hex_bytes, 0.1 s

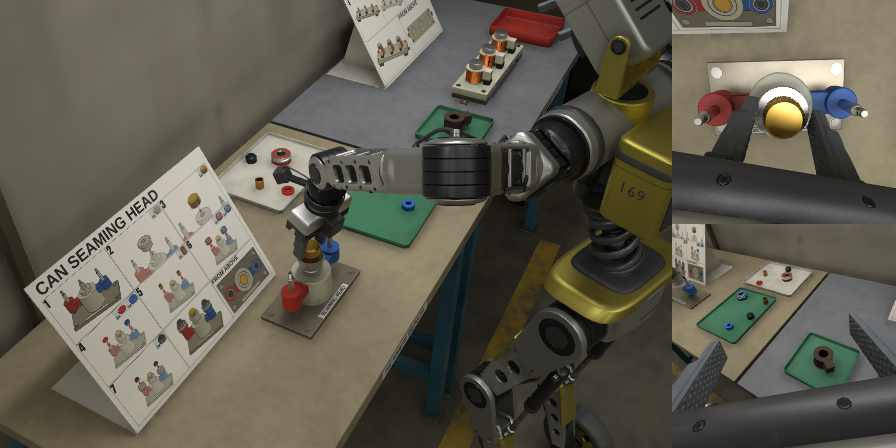R 478 681 1502, -93 34 -12, -16 -9 98, 110. L -56 869 971, -21 96 19, 68 0 73, 45. Base. Camera 1004, -1 65 76, 100 1 0

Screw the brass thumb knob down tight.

8008008008008008000007FB7FE80980F739801963800800800
